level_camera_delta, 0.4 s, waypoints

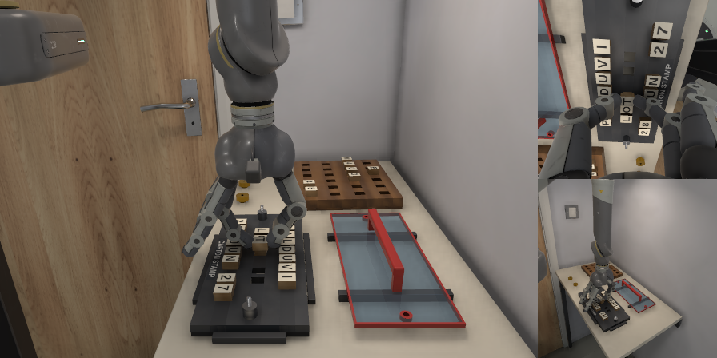R -26 302 544, 0 100 0, -100 0 4, 18, tips 0 -22 175, 30 103 174, 0 19 178, -30 100 175. Camera 354, -1 36 93, 100 4 0

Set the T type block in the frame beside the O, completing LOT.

R500502500500500500503t500498500i500501500m500503500r500500500
